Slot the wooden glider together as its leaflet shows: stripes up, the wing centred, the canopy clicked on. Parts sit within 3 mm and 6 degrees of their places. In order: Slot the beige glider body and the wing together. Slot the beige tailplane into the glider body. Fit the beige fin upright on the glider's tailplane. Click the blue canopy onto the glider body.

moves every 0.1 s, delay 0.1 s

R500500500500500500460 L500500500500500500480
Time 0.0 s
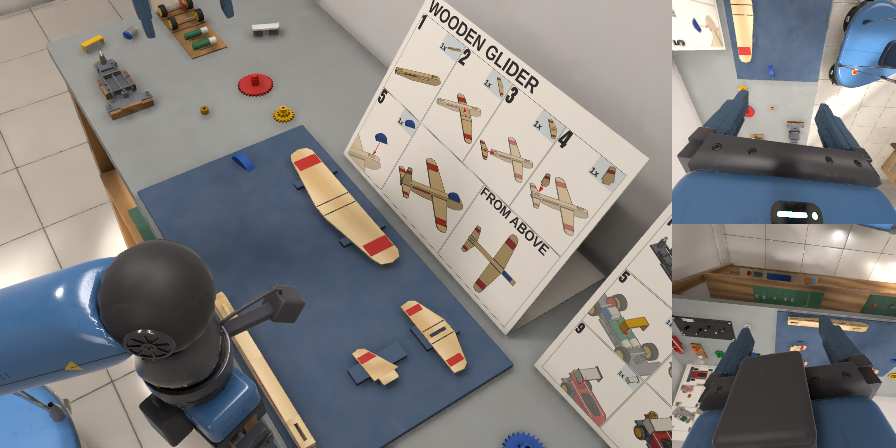C550 R472652312507600500426505567094e392618310 L450627442505600498408504461094e374596423

R495500505500498500460 L498503501500502500500
R488501512501495500460 L495509502500506500500
R482502518501489500500 L493513503499513500500
R478502522502481500460 L493514504499521500500
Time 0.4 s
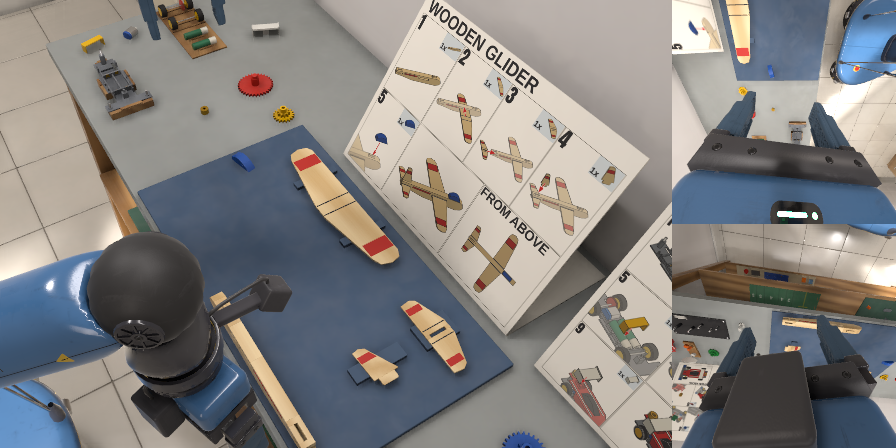C550 R469653315507600501422505563081e390619311 L449630442504600498406503467074e373597423

R478502522503473499472 L493513505499529500500
R480503521504467499500 L493513504499534500500
R483503519505464498500 L494512503499537500500
R484502517506463498500 L495512502499538501500
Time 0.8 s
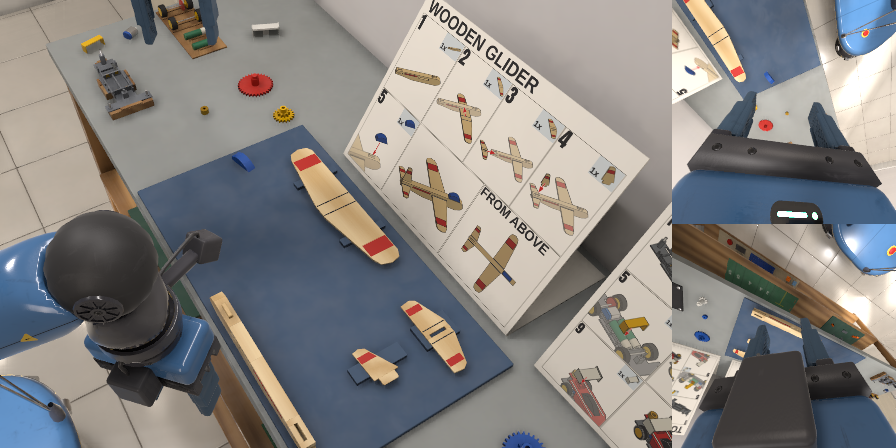C550 R460654325507599509403504524046e382621312 L445636444502600494401503513074e371599424

R484502517506463497500 L494512503499537501500
R484502517505463496500 L494512504499537501500
R484501517505463495500 L493512504499538501500
R484501517506463494500 L493512504500538501500
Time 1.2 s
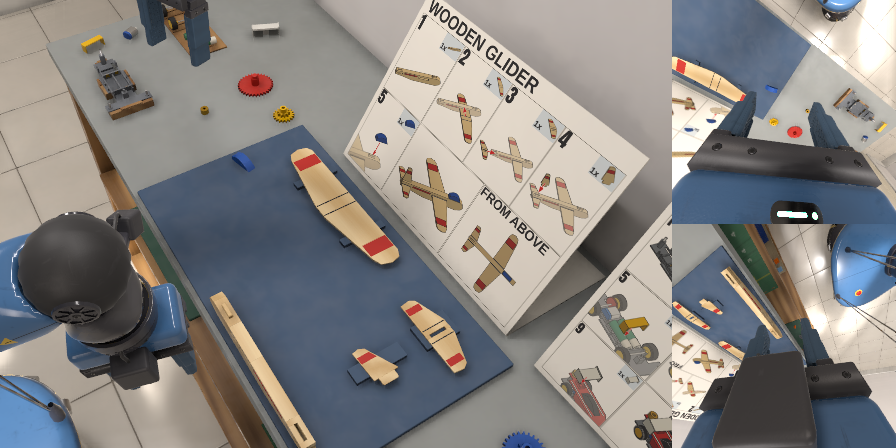C550 R453655332504598520406510468046e376622311 L443642445497600493424502565074e370599425

R484501517507464493500 L493512504500537501500
R483502517507464493500 L493512504500538502500
R484501517507464492500 L494512504500538501500
R484501517508464492500 L494512504500538501500
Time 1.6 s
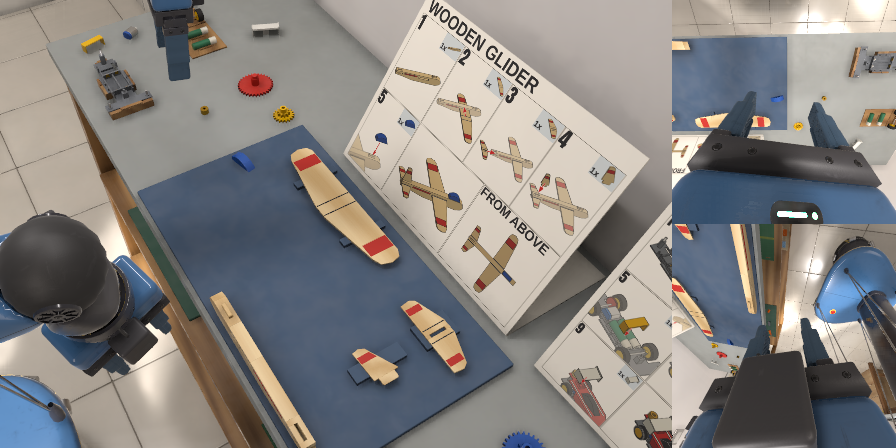C550 R446656340500595531439524425046e371623311 L440647447491600496472502596074e370599425

R483501517508464491500 L494512505501537501500
R483501517509465490500 L494512505501537501500
R483501518509466489500 L494512505501538501500
R483501517509466489500 L494511505501538501500
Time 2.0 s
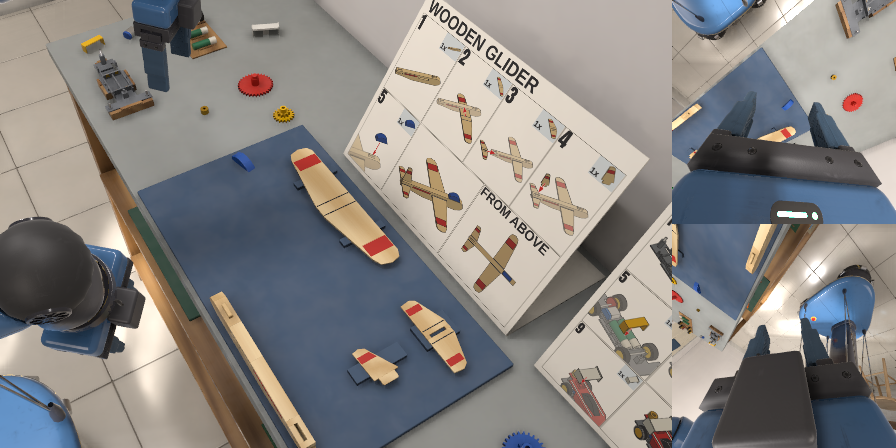C550 R438656347494591541490540409046e366623311 L438653450489599502529501596074e368601424

R482501517510466488500 L495512504501537501500
R483501517511466487500 L495512504501535501500
R483501517512467487500 L495512504501531501500
R482501517512467486500 L495513505501525500500
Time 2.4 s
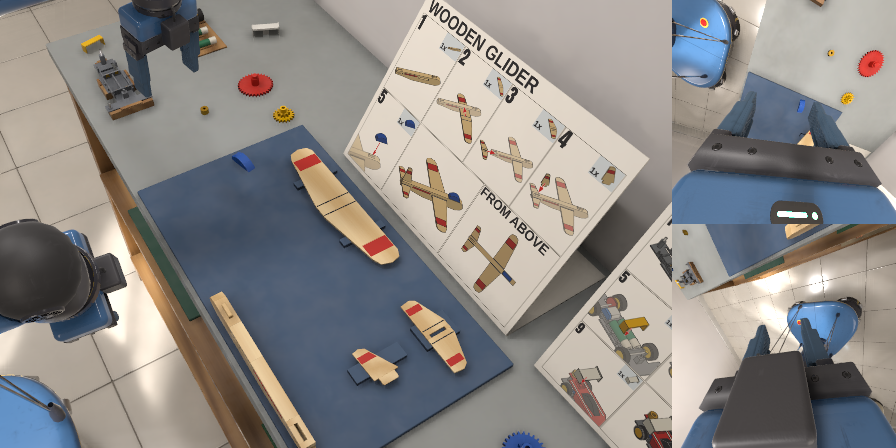C550 R431657355487586550544550425046e362623310 L435658452491599509575501567074e365604422

R482501517513468485500 L495512504501518500500
R483501518513468485500 L495511504501510500500
R482501518514469484500 L497507503501505499500
R482501517515470484500 L498503501
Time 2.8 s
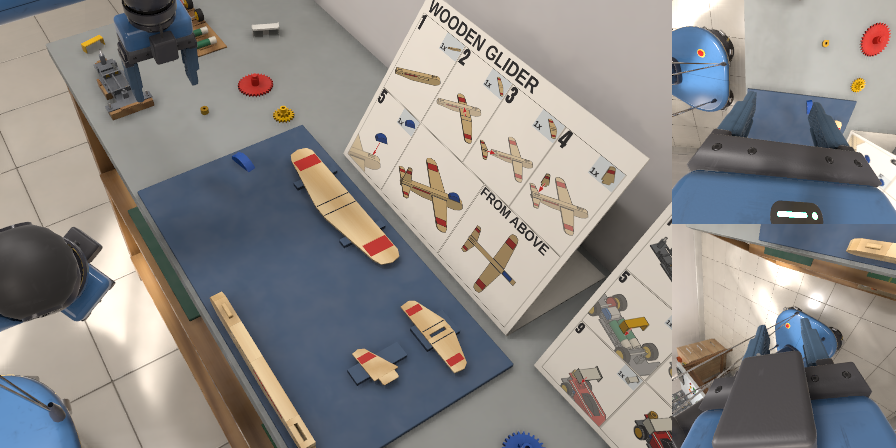C550 R423657363479579558582546467046e359623309 L433663453493599512588500547074e361607421

R482500517515470483500 L499501500500500500500
R482500518516471482500
R480501519516473483500
R479501519515476485500 L500499500
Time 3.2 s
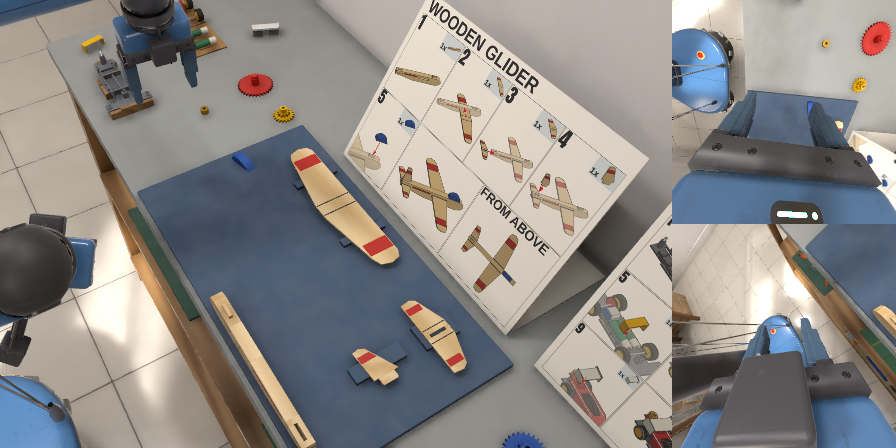C550 R415658371471571564596524517046e357623308 L433664453494599513589500546074e361607421

R479501519513481488500
R481501519510486491500
R483501517506491494500
R486501513503496497500
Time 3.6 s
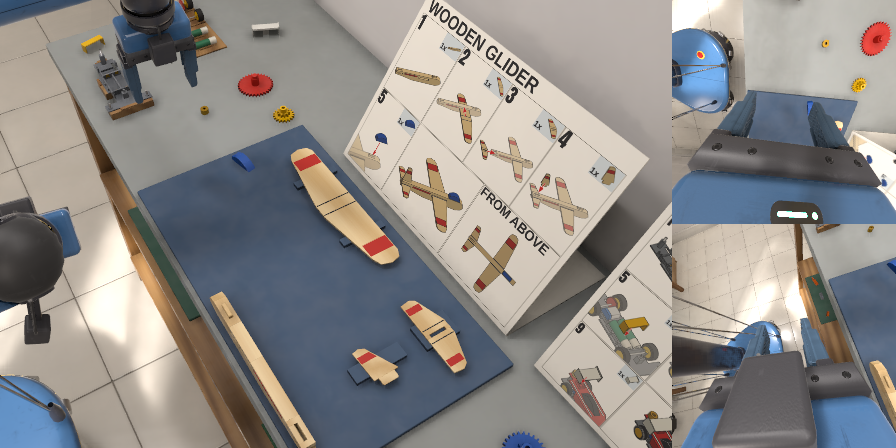C550 R406658379464565567589503545046e355623306 L433664453494599513588500547074e361607421

R491501508502499499500
hold
hold
hold
hold
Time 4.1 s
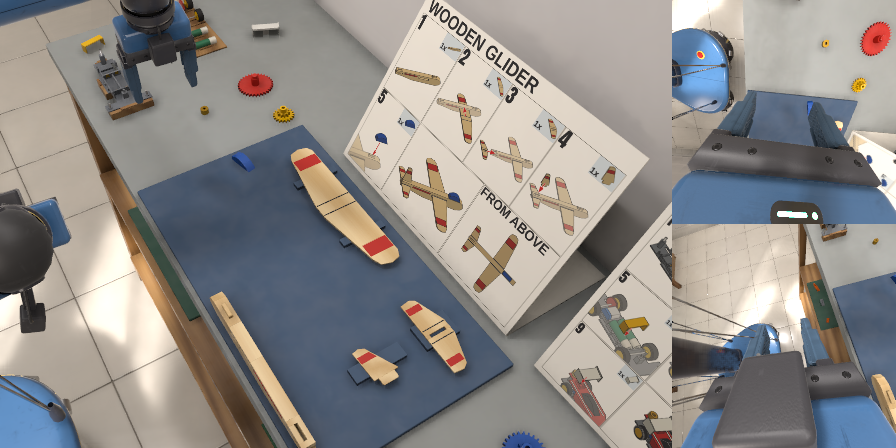C550 R403659382464564568589500546046e353623305 L433664453494599513588500547074e361607421

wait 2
B500499500
B503495501
B509487502
R501500500 B515478503
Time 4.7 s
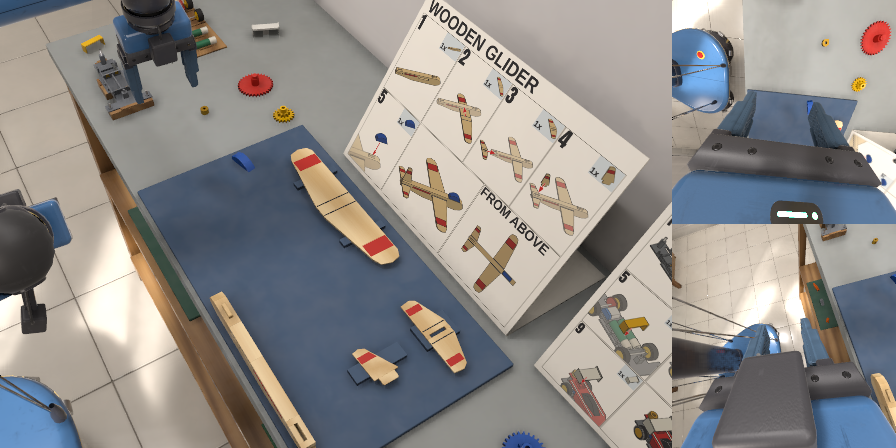C550 R404659382464564568588500547046e354623305 L434664453494599512588500547074e361607421

R503501499500500500500 B520469504
B524462505
B528456506
B532452507
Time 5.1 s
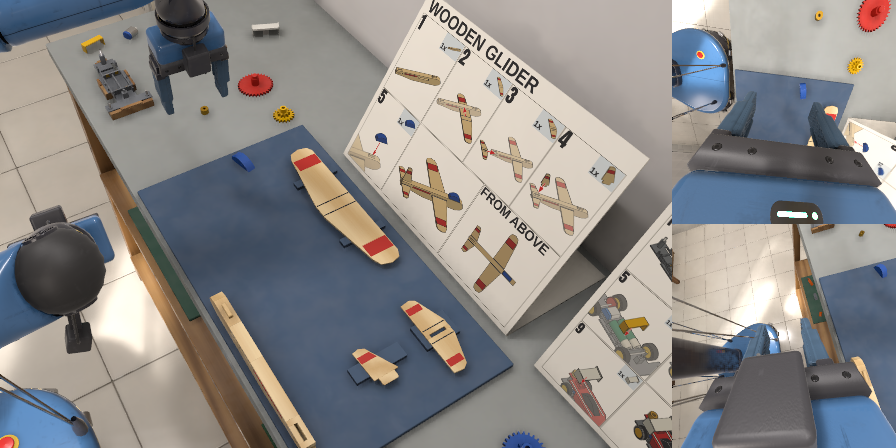C550 R419659375464564567588500548046e368623298 L448664446494599512588500548074e374607414

B534448508
B535446508
R501500500 B535446508
B535447508
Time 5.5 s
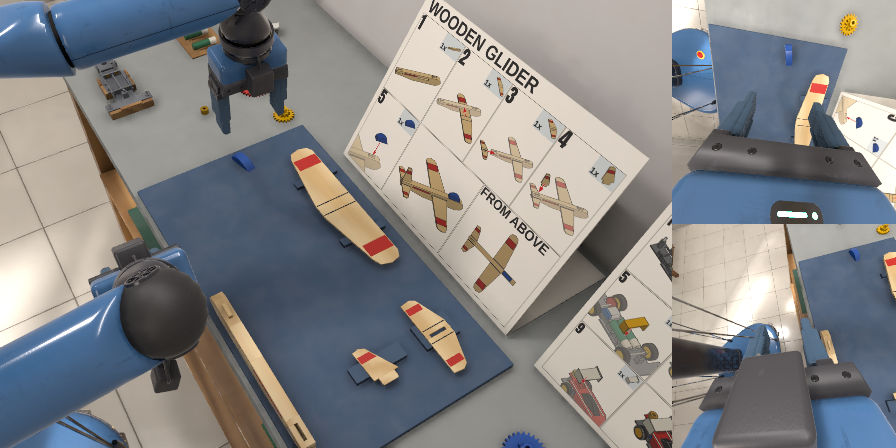C550 R442659364462564566587500550046e392623286 L470664436493599512587500550074e396607402

B533449507
B530453506
B527459506
B523465505
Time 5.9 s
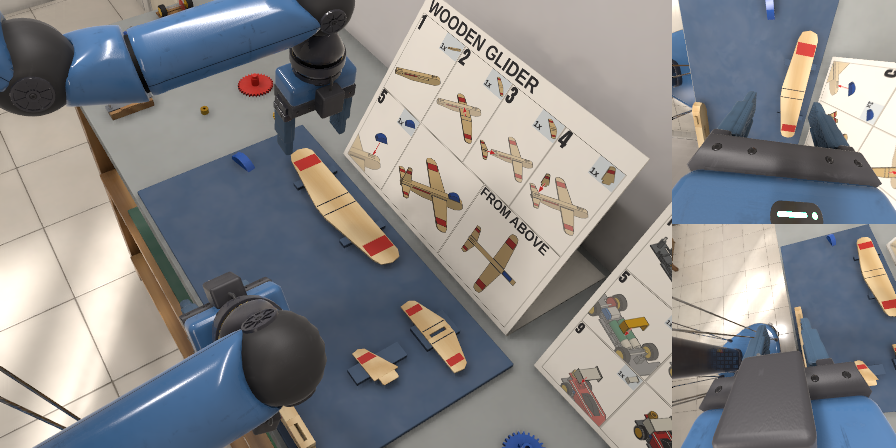C550 R465659353460564566586500552046e417623274 L491664426493599512586500552074e418607391

B518472504
B512480503
B507489502
hold
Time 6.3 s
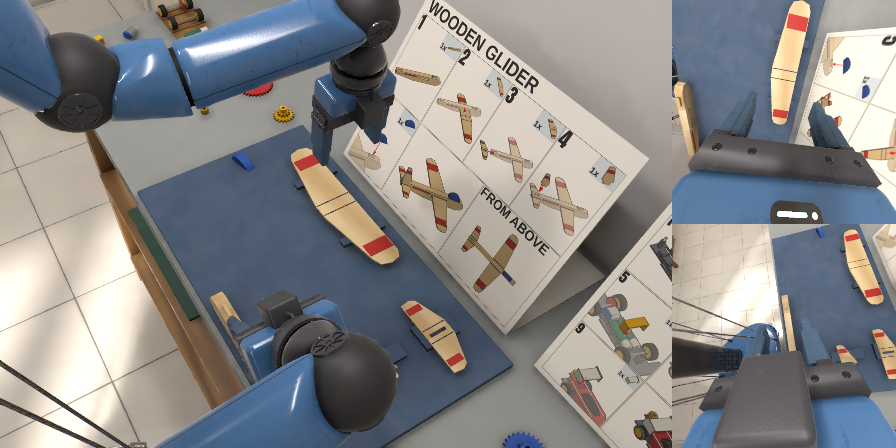C550 R477659349459564565585500553046e432623268 L502664421492599512585500553074e431607385

hold
hold
hold
hold
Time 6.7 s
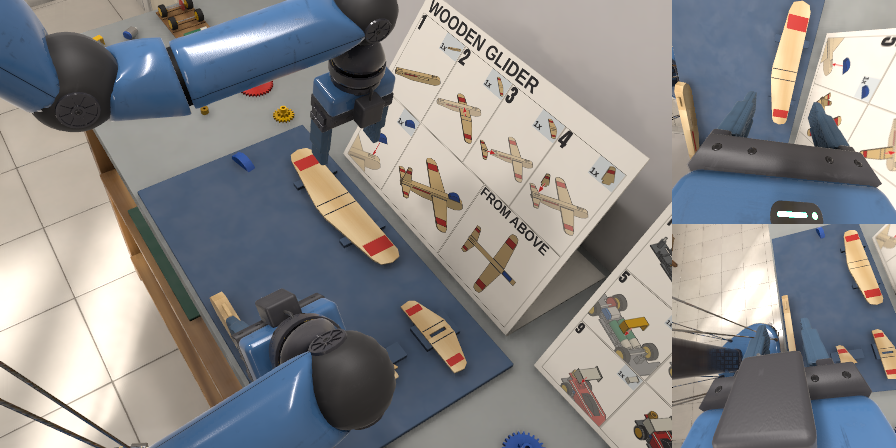C550 R476659349460564565585500553046e433623268 L501664422493599512585500553074e432607384

hold
R501502499 L501501499
R499506500e500507500 L499506500e500507500
R499514501e500516500 L498514501e500516500
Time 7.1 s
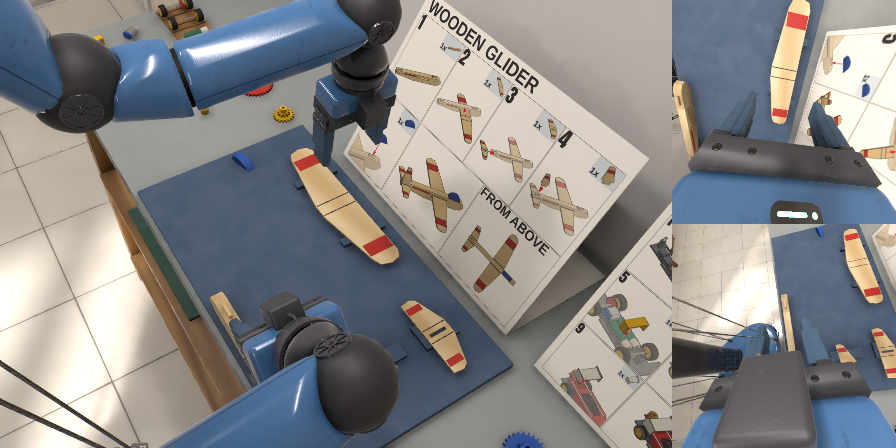C550 R477660348460564565585500553046e433623268 L502664421493599512585500553074e432607384

R499521501e500521500 L499521501e500521500
R500525500e500521500 L501526500e500521500
R501525499e500520500 L501525500e500520500
R501522499e500520500 L500522499e500520500
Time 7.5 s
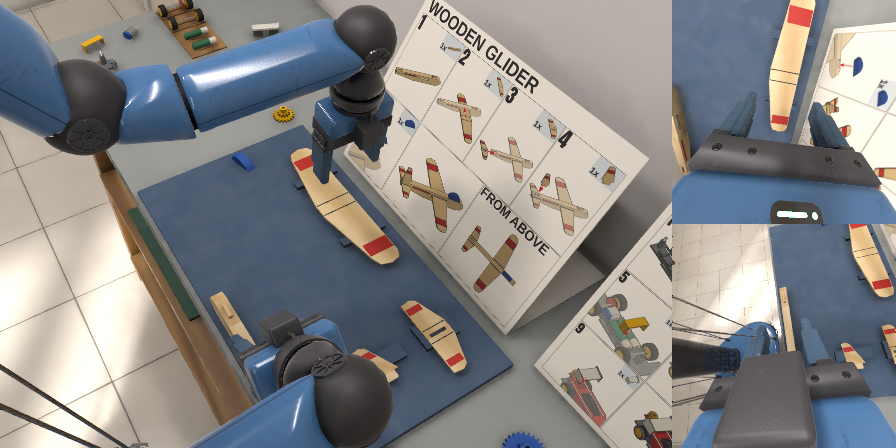C550 R476670349460564565585500553046e433631268 L502675422493599512585500553074e432615384

R500520500e500520500 L500520500e500520500
R499519500e500520500 L499519500e500520500
R499518500e500520500 L499518500e500520500
R500517500e500520500 L500517500e500520500
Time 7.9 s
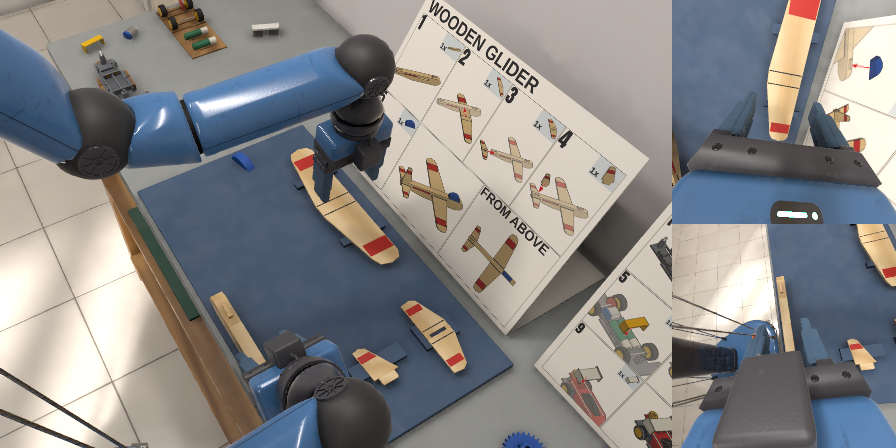C550 R477679349460564565585500553046e433640268 L502683422493599512585500553074e432624384

R500512500e500520500 L500512500e500520500
R500505500 L500505500
hold
hold
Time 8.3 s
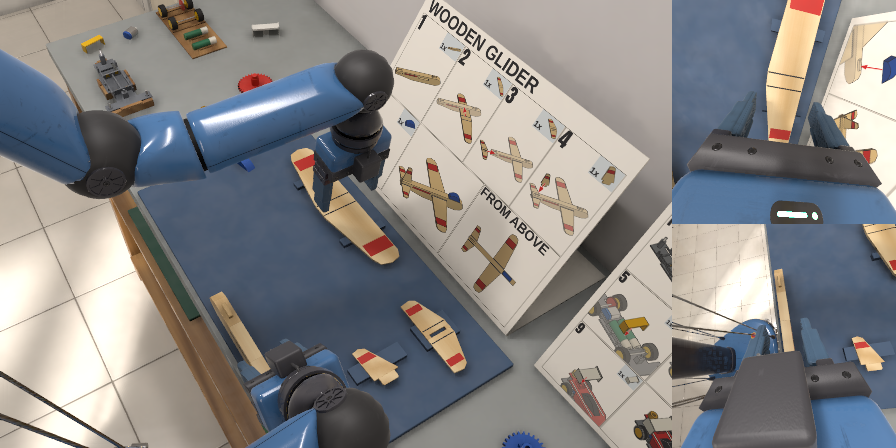C550 R477683349460564565585500553046e433647268 L502688422493599512585500553074e432632384

hold
hold
R501507499 L502507497
R502515497 L504515493
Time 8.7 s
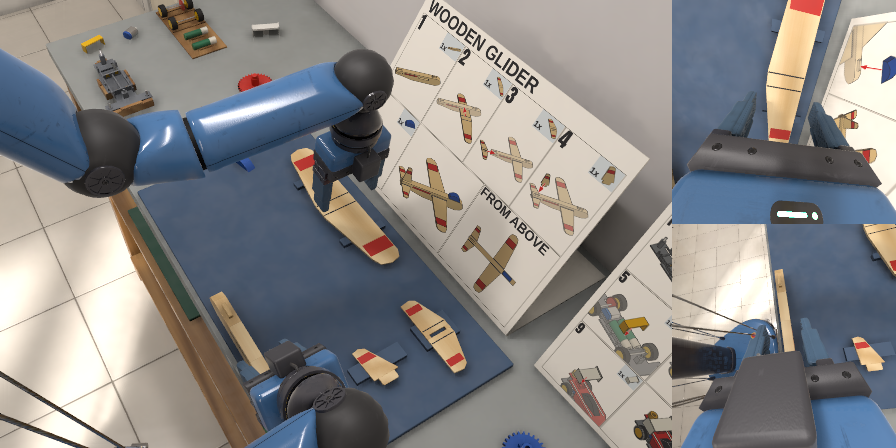C550 R477683349460564565585500553046e433647268 L502688422493599512585500553074e432631384

R501519498 L504519492
R500519500 L503520493
R499516501 L502517496
R498512502 L501513499
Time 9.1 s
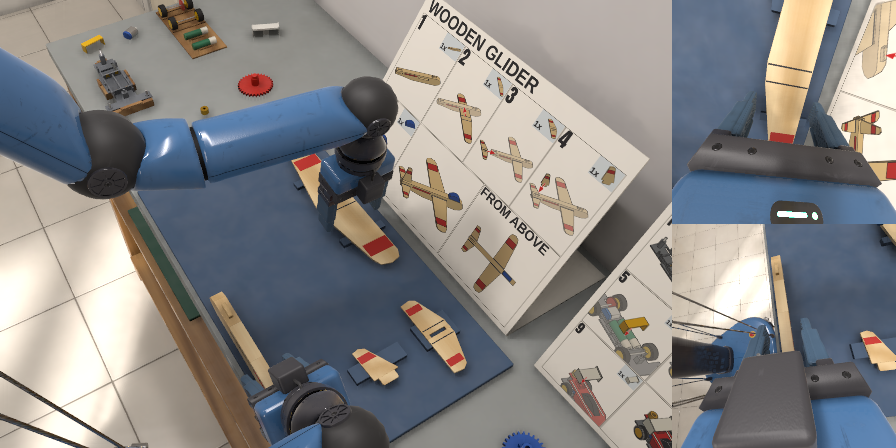C550 R477691348459564565585500553046e433647268 L503697419492599512585500553074e433631383

R498509503 L500509500
R499506502 L500507500
R499503501
hold
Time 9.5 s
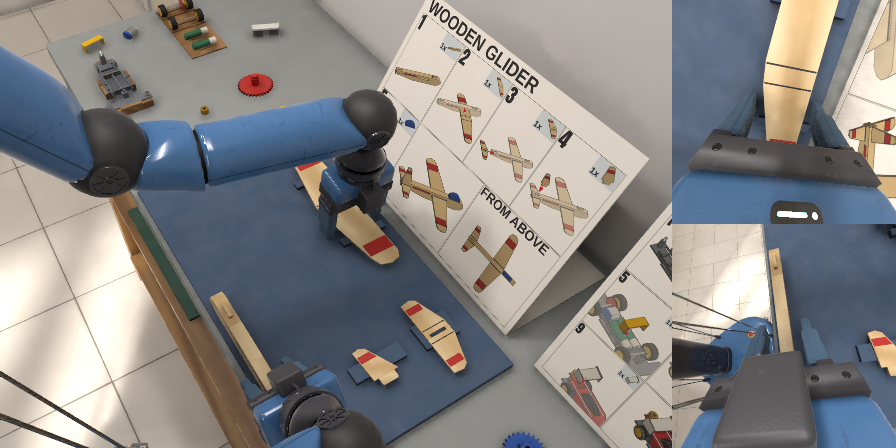C550 R476695349460564565585500553046e433647268 L503701418493599512585500553074e434630383

hold
R500500500500500500460 L499500500500500500460
R500500500500500500460 L499500500500500500460
R500500500500500500460 L500500500500500500460
hold
R500499500500500500461 L500499500500500500460
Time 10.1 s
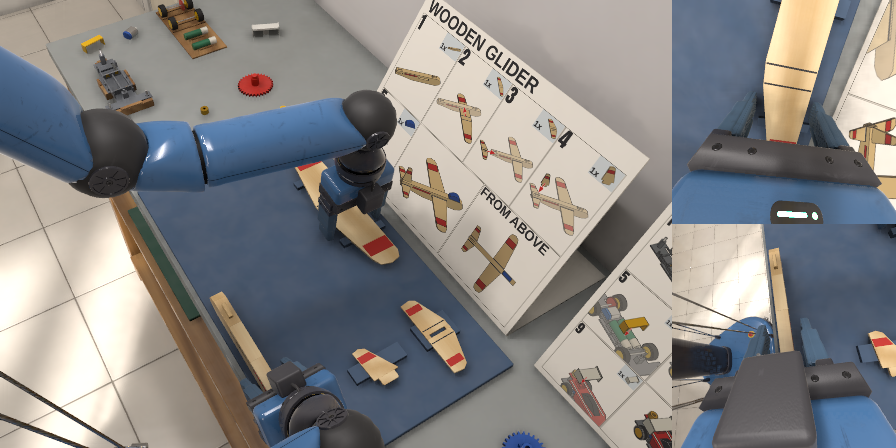C550 R476695349460564565585500553039e433647268 L503701418493599512585500553072e434630383

L500499500500500500460
L500500500500500500490
R500500500 L500500500500500500490
L500499500500500500490
R500498500 L500496500
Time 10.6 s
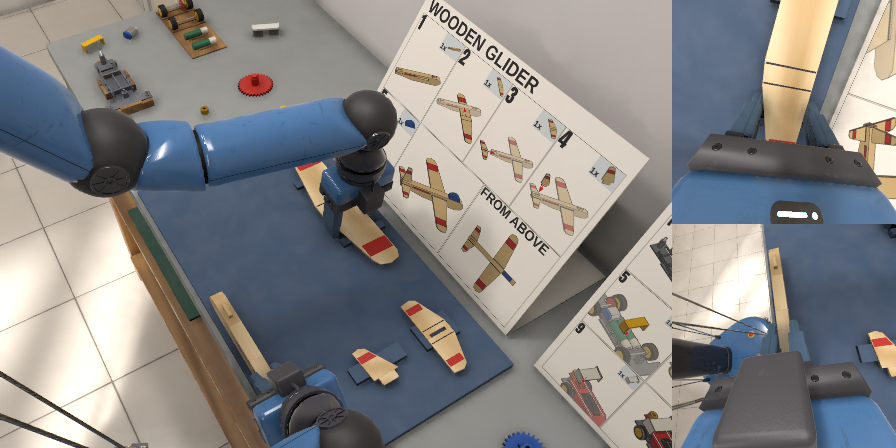C550 R476695349459564565585500553016e433647268 L503701418493599512585500553057e434630383

R500495500 L500493500
R500493499 L499488500
R499491499 L499484500
R499491500 L500484500
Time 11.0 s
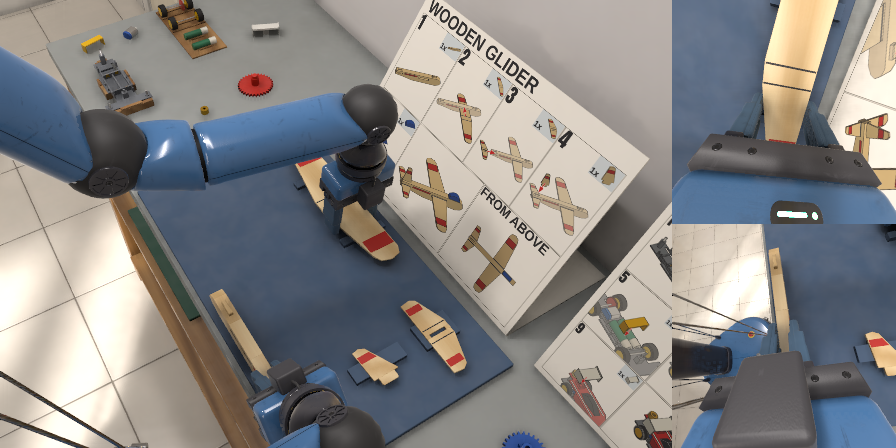C550 R476693349460564565585500553016e433647268 L503697419493599512585500553057e433631383

R500492500 L500487500
R500495500 L500492500
hold
hold
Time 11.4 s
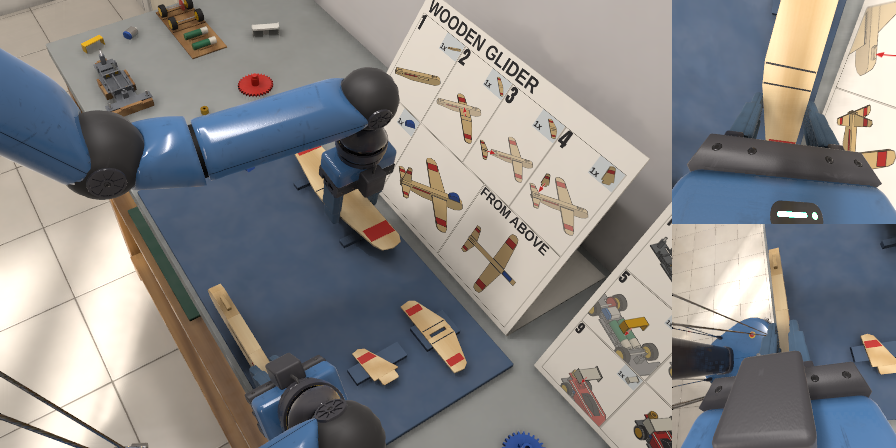C550 R476690349460564565585500553016e433647268 L503692419493599512585500553057e433631383

hold
R500500500
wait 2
L499494501500498500500
L498489502500495500500
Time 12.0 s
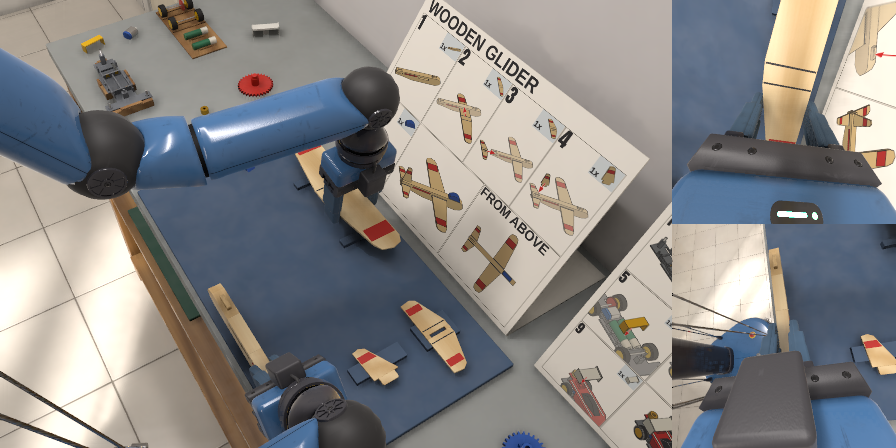C550 R476690349460564565585500553016e433647268 L503692419493599512585500553057e433631383

L495488506500488500500
L492490510500480500500
L490493512500473500500
L489495512499470500500
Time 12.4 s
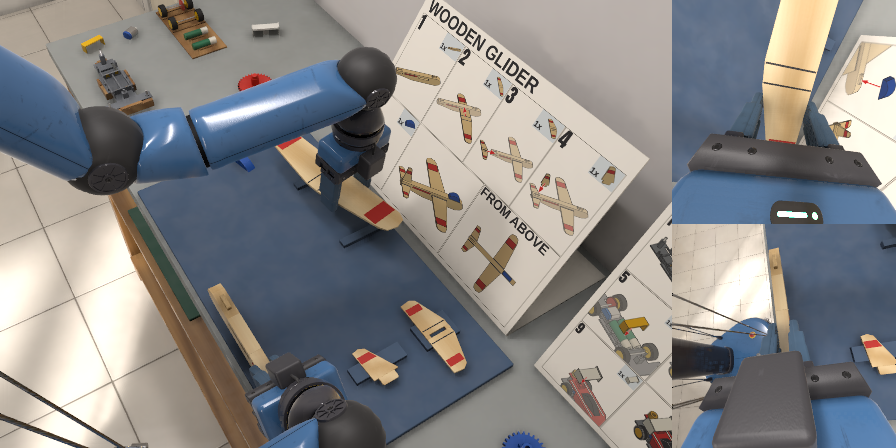C550 R476690349460564565585500553016e433647268 L501687422490599510570500571057e433631385

L489496513499469500500
L488497513500469500500
L486498513500469500500
L485499513500469500500
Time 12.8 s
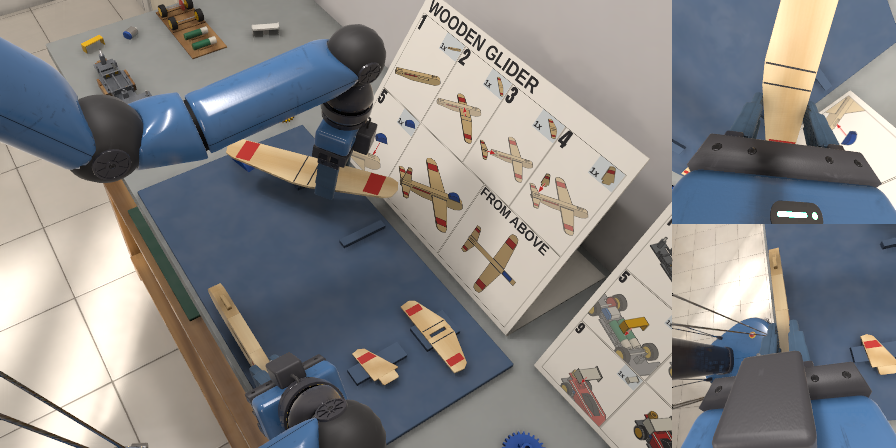C550 R476690349460564565585500553016e433647268 L496685428487599504529500596057e432630389

L484499514500469500500
L483500514500469501500
L483500514500469501500
R500499500 L482500513500469500500
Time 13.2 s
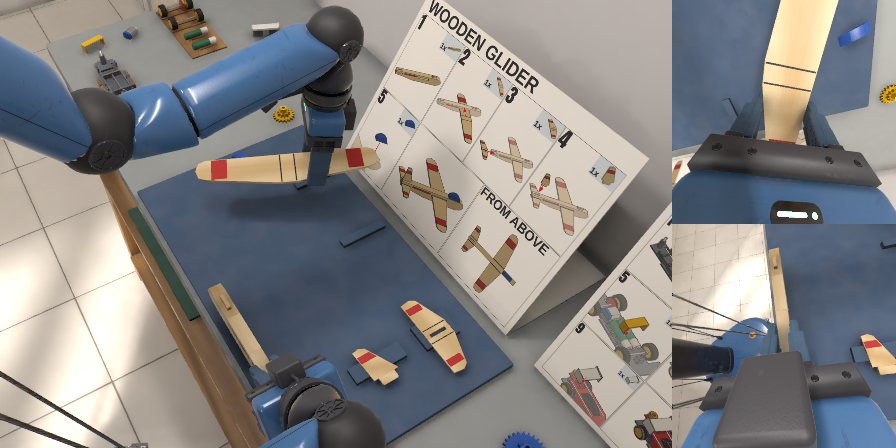C550 R476690349460564565585500553016e433647268 L488685434486599497481500598057e429631392

R500493502500501500500 L481501513500468500500
R501486505500504500500 L480501513500468500500
R502485512499509500500 L480501513500469500500
R503487522500515500500 L480501512500469500500
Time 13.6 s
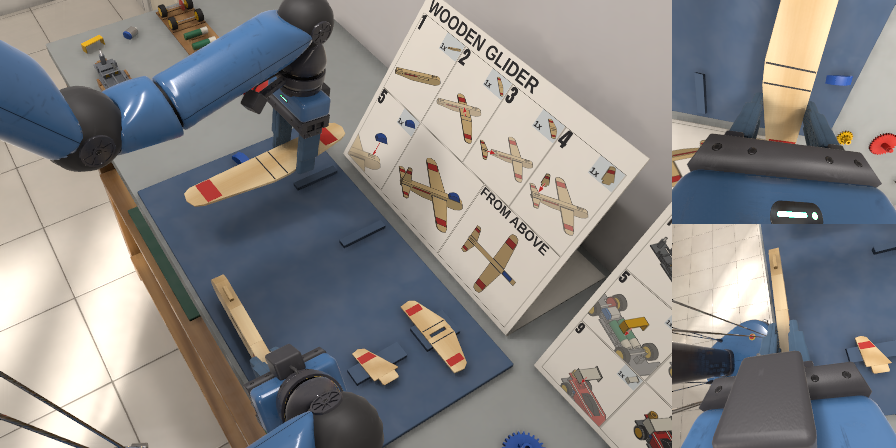C550 R477686351463565567587500549016e432647267 L480686440490599491437500578057e424632395

R505489533500522500500 L480501511500469500500
R507491540500526500500 L480501511500469500500
R507493543501526500500 L480502510500469500500
R507495543501524500500 L480502509500469500500
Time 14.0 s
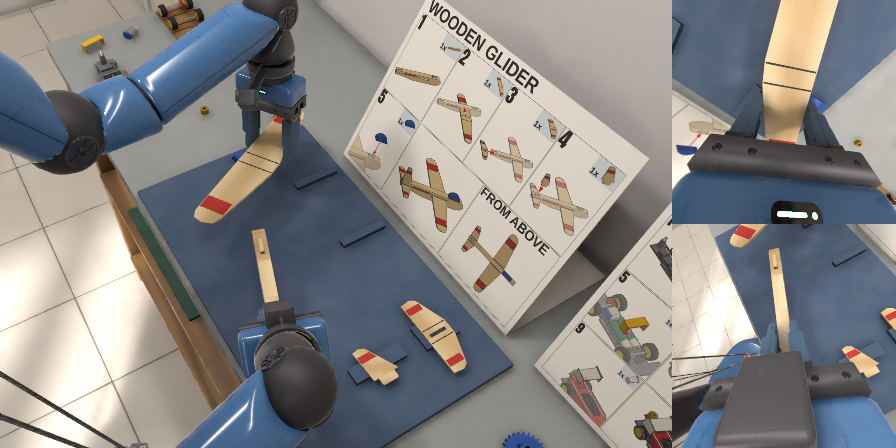C550 R479682366486565574598501517016e432646264 L471686445495599487408501540057e418635397

R506497540501522500500 L481502508500469500500
R506497538500521500500 L482502507500469500500
R506498535500520500500 L483502506500469500500
R505499533500519499500 L483502505500469500500
